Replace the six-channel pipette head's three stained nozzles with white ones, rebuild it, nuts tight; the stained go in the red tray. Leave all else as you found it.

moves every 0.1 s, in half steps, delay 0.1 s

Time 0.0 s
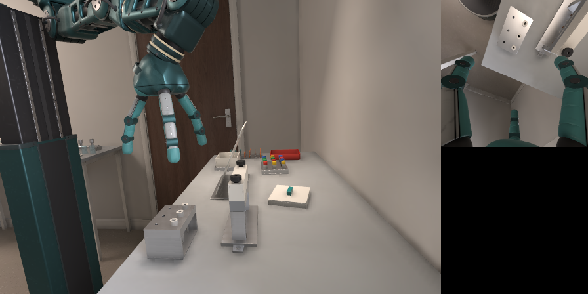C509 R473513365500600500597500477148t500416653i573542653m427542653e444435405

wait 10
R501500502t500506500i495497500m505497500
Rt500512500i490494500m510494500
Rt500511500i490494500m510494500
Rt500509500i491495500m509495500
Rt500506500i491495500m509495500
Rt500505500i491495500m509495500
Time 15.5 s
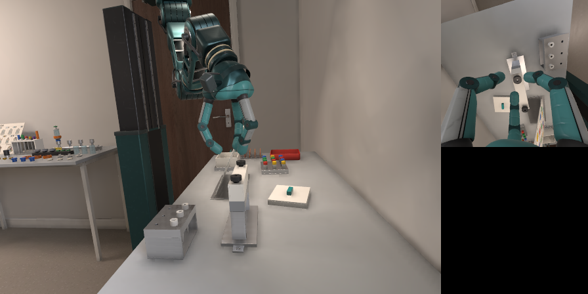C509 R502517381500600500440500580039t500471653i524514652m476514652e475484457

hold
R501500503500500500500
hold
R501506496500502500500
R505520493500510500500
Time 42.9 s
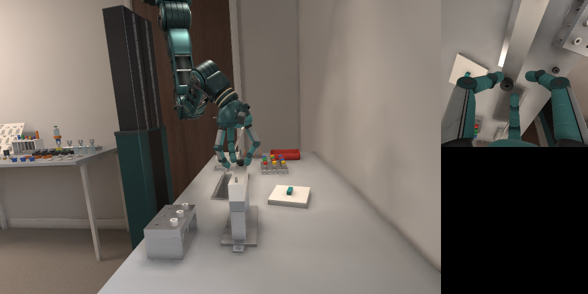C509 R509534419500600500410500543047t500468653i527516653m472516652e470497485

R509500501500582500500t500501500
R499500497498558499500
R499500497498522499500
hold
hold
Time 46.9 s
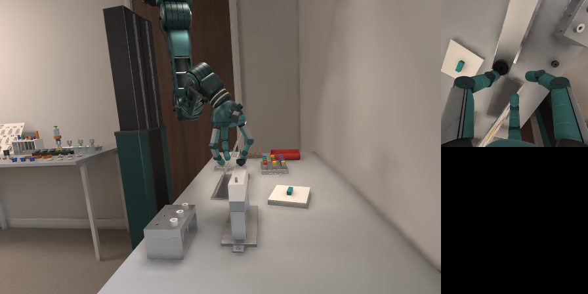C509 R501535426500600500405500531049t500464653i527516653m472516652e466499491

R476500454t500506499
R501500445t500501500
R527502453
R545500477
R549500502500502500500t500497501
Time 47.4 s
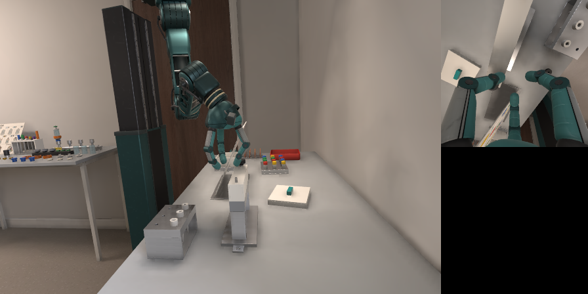C509 R503535416500600500405500531045t500471652i527516653m472516652e468497483

R546496515498516499500
R535496517500534500500
R518498510500564500500
R506500502500582500500
R502498497498558499500
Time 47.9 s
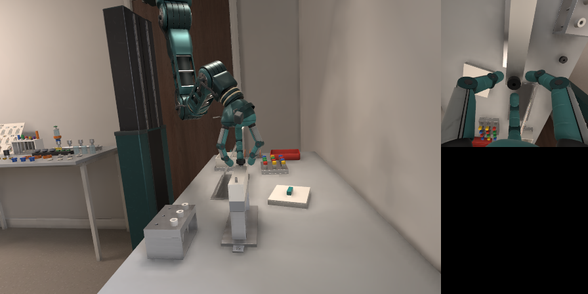C509 R510534419500600500426500568046t500469653i527516653m472516652e470498487

R503500499498522499500
R502500501
hold
Rt500504500i497498500m502499500
Rt500509500i492496500m507496500
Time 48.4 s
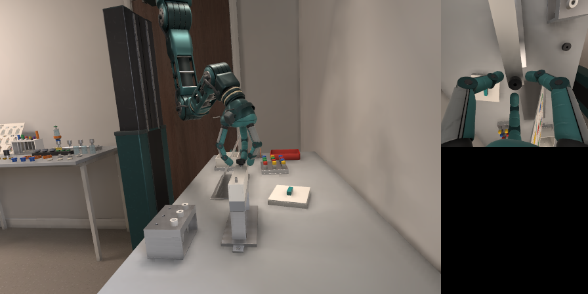C509 R510534419500600500433500575043t500471653i526515653m473515652e470498488

R500500500500498500500t500513500i489494500m510494500
R500500500t500506500i490494500m510494500
Rt500506500i495497500m505497500
Rm504497500
R500500500500492500500t500505498i495497497m504498498
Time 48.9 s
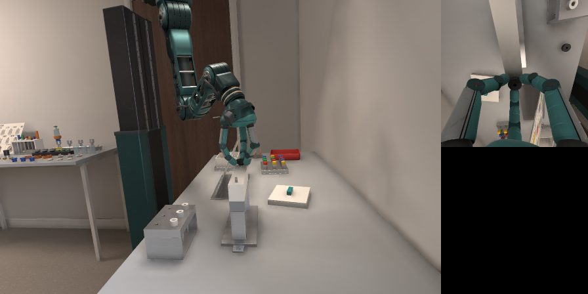C509 R510534419500600500432501574022t500481653i517510653m483510653e470498488

R500500500502460501500t500506496i491495495m506496496
R499500502502424501500t500505497i492496496m505497497
R500500500500404500500t500507497i491495496m506497497
R500498500500400500500t500509496i489494494m508495495
R500498500500400500500t500510495i487493493m510494494
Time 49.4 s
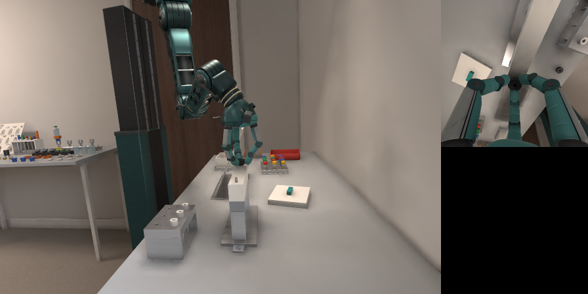C509 R510534419499600500402499517019t500482652i516509652m484509651e471496481

R500498500501406498500t500511495i485492492m512493494
R500494500501442498500t500512494i484491491m513493493
R500490500500478500500t500510496i486492493m511494495
Rt500509496i488493494m509495495
Rt500510496i487492493m511494494
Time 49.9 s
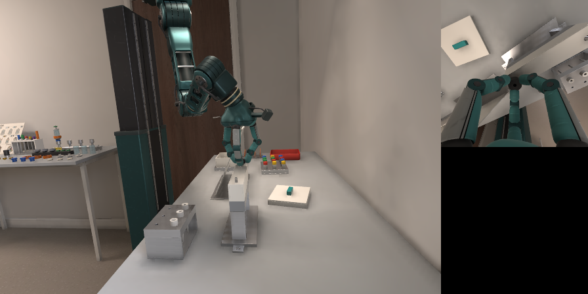C509 R510534419500600500404500472019t500483652i516509652m484509652e472494475

R500492500t500512495i485491492m513493493
Rt500512494i484491491m514492492
Rt500509496i488493494m510494495
R500496500500502500500t500503498i496498498m504498498
R500500500500504500500t500499500i501500500m499500500
Rt500498500i501501500
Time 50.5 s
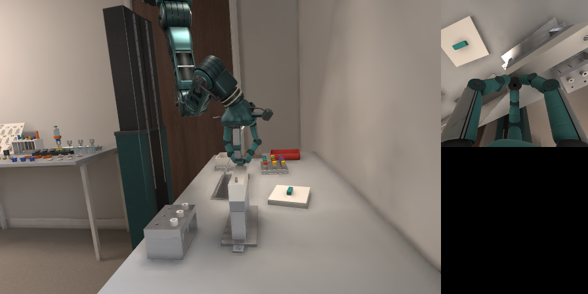C509 R510534419500600500403500474021t500482652i516509653m483510652e472494474

R499500502500506500500t500498500i502501500m499501500
R500502500500540500500t500498500i502501500m498501500
R500502500500576500500t500497500i503502500m497502500
R498502503500594500500
R498500503500600500500t500498500
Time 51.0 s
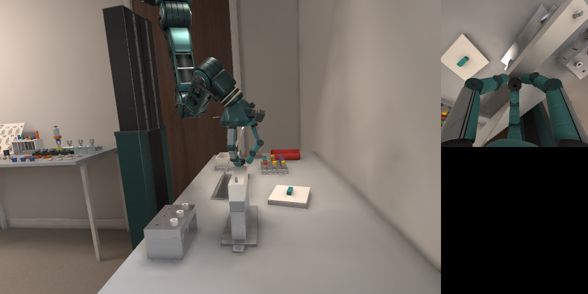C509 R510534419500600500402500520028t500478652i520511653m480511652e471496481

R501500503500600500500
R502500501497592501500t500499500
R503500499497560501500
hold
hold
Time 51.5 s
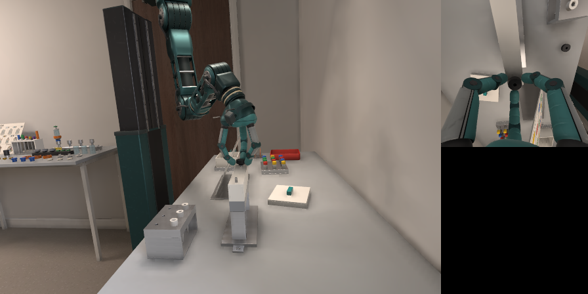C509 R510534419500600500434500575030t500477652i520512653m480512652e470498488

hold
R499500502500498500500t500505500i495497500m504498500
hold
R500500500500498500500t500505500m504498500
R500500500500492500500t500501500i498499499m501500500
R500500500502460501500t500504498i493496496m505497498
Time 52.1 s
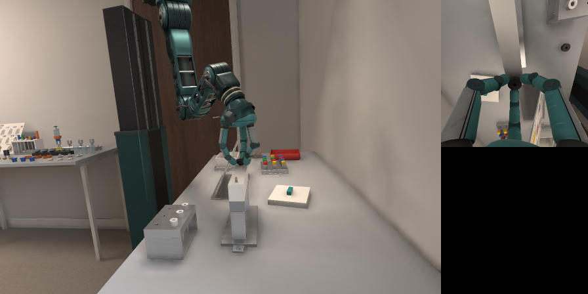C509 R510534419500600499432500573022t500481653i517510653m483510652e470498488

R500500500502424501500t500505497i491495495m506496496
R500500500501404498500m506497497
R502500501501400498500t500506497i491495496m506496497
R503498499500400500500t500508497i490494495m507496496
R501498498500406500500t500509496i488493494m509495495
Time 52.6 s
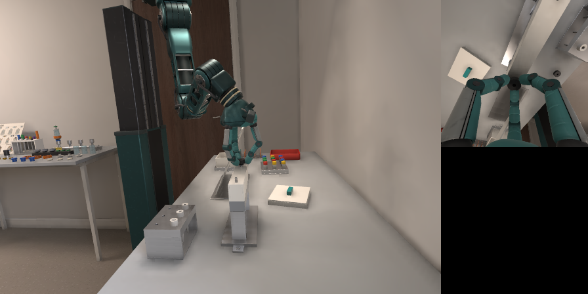C509 R510534419499600500400499508020t500482652i516509652m485509651e471495479

R500496500501440498500t500510495i487492493m511494494
R502492501t500511495i485491492m512493493
Rt500509496i488492494m510494495
Rt500507497i490494495m508495496
Rt500508497i489493495m509495496
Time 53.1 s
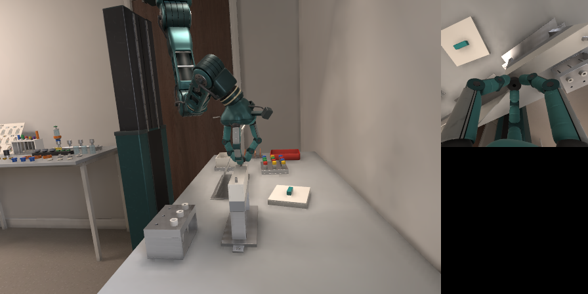C509 R510533419500600500404500473019t500482652i516509652m485509651e472494474

Rt500509496i487492494m510494495
R500498500i488493494
R500490500t500508496i489493494m509494495
R500480500i490494495m508495496
R500472500m508495496
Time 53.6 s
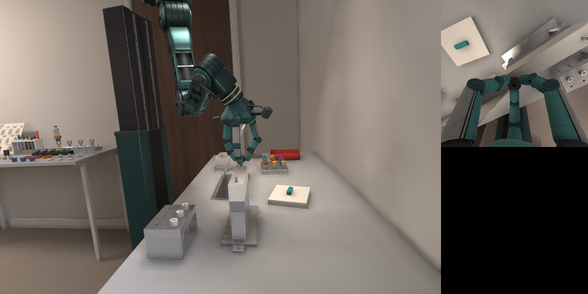C509 R510532419500600500404500473019t500482652i515509652m485509651e473493474

R497472505500502500500m508495496
R479488520500512500500
R458508537500524500500
R442530550500534500500
R435546555500538500500
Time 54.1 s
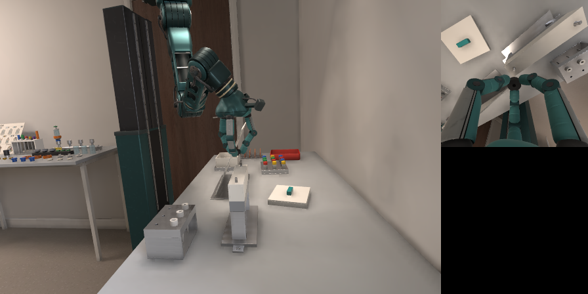C509 R504529424500600500401500485019t500482652i515509652m485509651e468497483

R435554555500538500500
R439554550499538502500
R443552541501540503500
R448550537502540501500
R449550535500538500500
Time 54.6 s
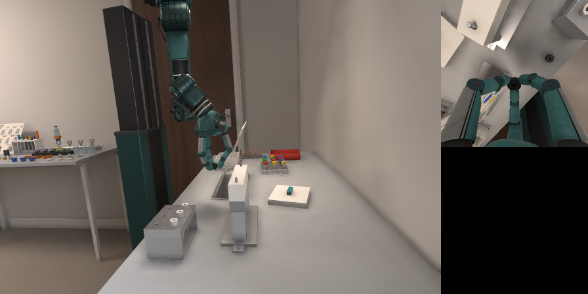C509 R487543437500600500402500521019t500482652i515509652m485509651e462500506

R447550534499538502500m508494496
R447550534499538502500m508494496
R450552534499538502500i490493494m508494495
R459562528499532502500t500510496i488492494m510493495
R469570520500524500500t500508496i490493494m508493495
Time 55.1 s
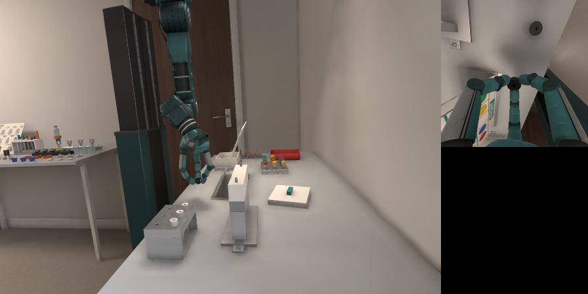C509 R474557446500600500416500554019t500482652i515509652m485509651e464498522

R483564510500512500500t500510496i488492494m510493495
R495550504t500511495i487491493m511492494
R500526500t500510496i488492494m510492495
R501508498t500508496i491493495m507494496
Ri491493495m507494496
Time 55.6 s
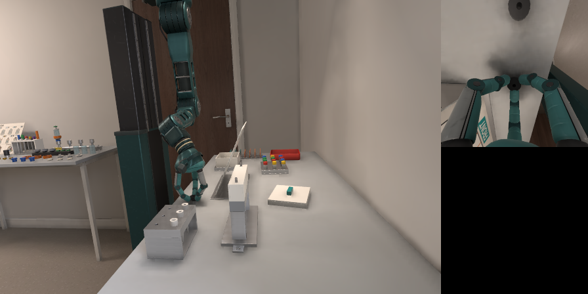C509 R470570448500600500420500561019t500482652i515509652m485509651e465498522

Ri491493495m507494496
Rt500506497i493495496m506495497
R500500500t500502499i498498499m502498499
Rt500499500i501500500m499500500
Rt500499500m499501500
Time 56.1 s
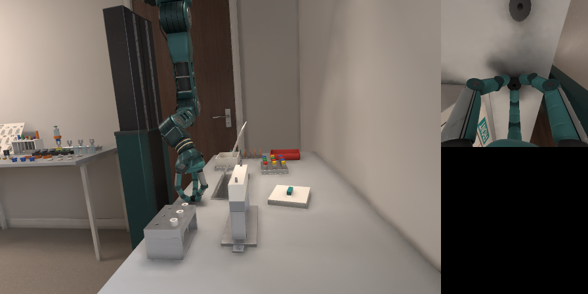C509 R471570448500600500420500560021t500481652i516509652m484509651e465498522

Rt500498500i501501500m498501500
Rt500498500i502501500m498501500
Rt500494500i506504500m495503500
Rt500489501i511506500m490506501
R500498500t500484501i514508500m485508501
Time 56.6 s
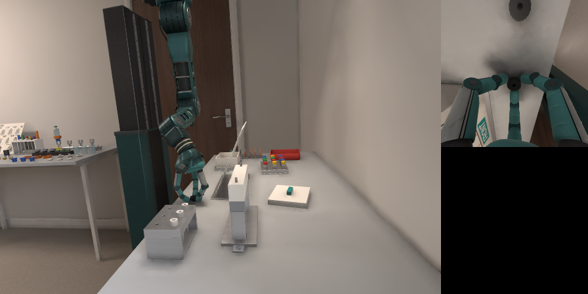C509 R471570448500600500420500560034t500474652i522513652m478512652e465498522

R500480500t500483500i515509500m484509501
R501460498
R510446485500490500500t500494500
R523442467500480500500
R534450451500470500500
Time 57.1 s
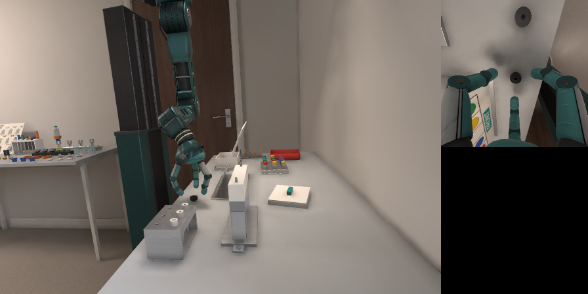C509 R473559445500600500416500554069t500457653i537521652m463521653e464498520

R541462441500464500500
R545468439500462500500
R545468439501464498500
R547460435501470498500
R550452430500480500500
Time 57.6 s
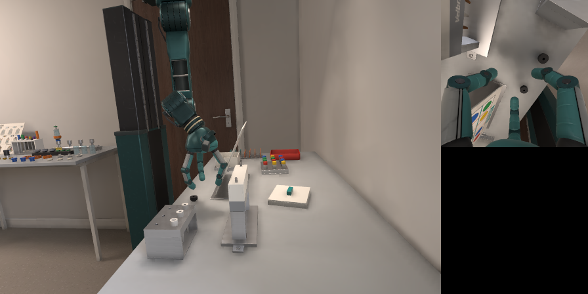C509 R485550428500600500403500525069t500457653i537521652m463521653e463500498

R554444428500488500500
R554438428
R556434429501496498500
R560442427t500493501
R556478436500498500500t500487502
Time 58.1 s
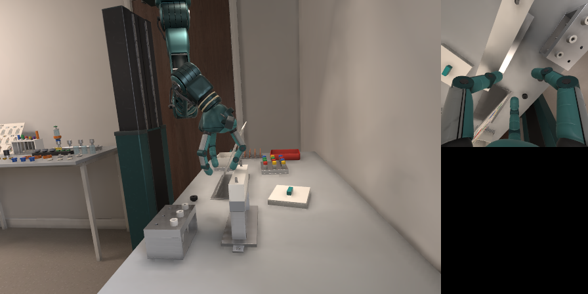C509 R499533409500600500402500518068t500459652i537521652m463521653e469494474

R541518451499498502500t500497500
R524544473498498499500
R508550491
R502536501t500501500
hold
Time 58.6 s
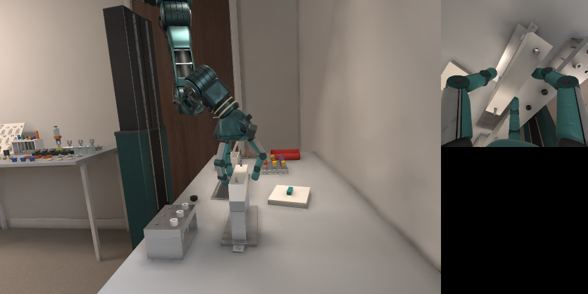C509 R505542402500600500401500517070t500456652i537521652m463521653e472492469

hold
R500500500
Rt500510500i491495500m509495500
Rt500510502
Rt500510502i493496500m507496500
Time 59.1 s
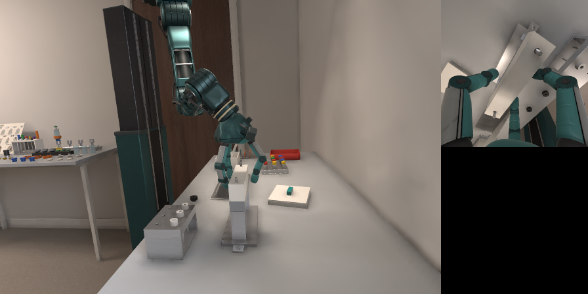C509 R505542402500600500401500517056t500464653i531518653m468518653e471492469

Rt500511500m503498500
Rt500514499i498499500m503498500
Rt500515498m504498500
Rt500516497i497498500m505497499
Rt500519494i496498499m506496498
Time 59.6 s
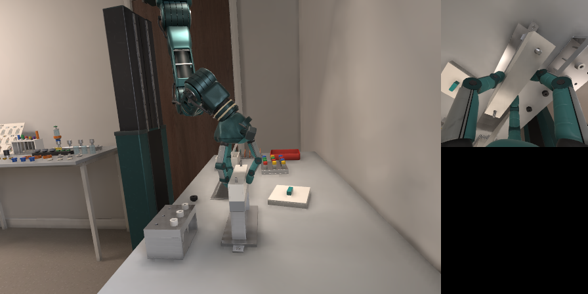C509 R505542402500600500401500517048t500472656i530517653m470517653e471492469

Rt500522491i495497498m507496497
Rt500523491i493496498
Rt500523490i492496497m508495497
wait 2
R500492500
R500482500
R501464498
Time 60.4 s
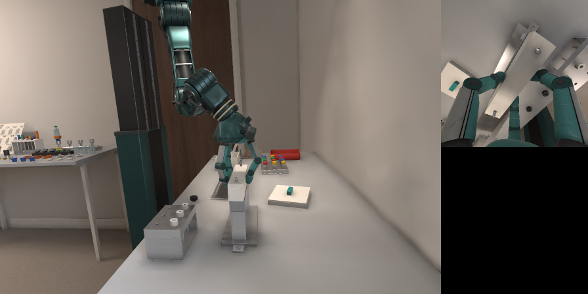C509 R505541403500600500401500517047t500473655i530517652m470517653e471492469

R500452500
R500444500
R504448501
R518470498
R535498495
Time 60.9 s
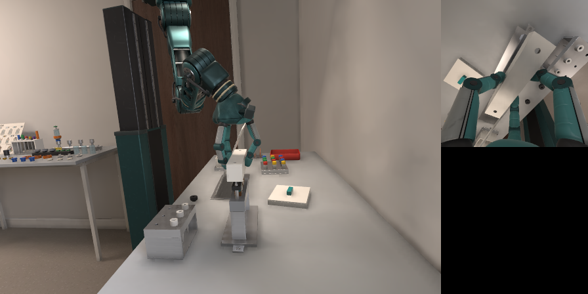C509 R506529402500600500401500517047t500473655i530517652m470517653e473490466

R549534492
R557560491
R560572490
R560574490
R559576492
